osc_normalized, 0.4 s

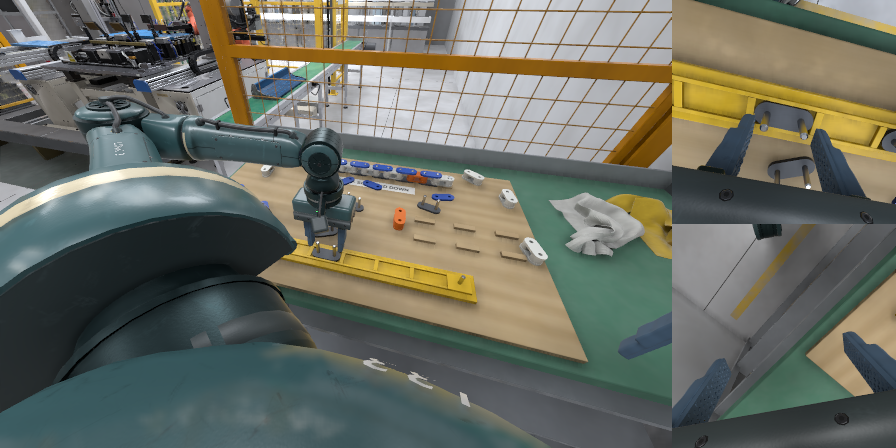R 394 -134 178, 0 0 -100, 0 100 0, 110. L 287 342 69, 0 0 -100, -57 82 0, 56. Base. Head 50 44. Camera 82 63 458, 46 55 -70, 77 -64 0

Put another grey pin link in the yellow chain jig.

[0.000, 0.000, 0.000, 0.000, 0.000, 0.000, -1.00, 0.229, 0.316, 0.109, 0.001, -0.005, 0.496, -0.01, 0.000, 0.000, 0.000, 0.000, 0.000]
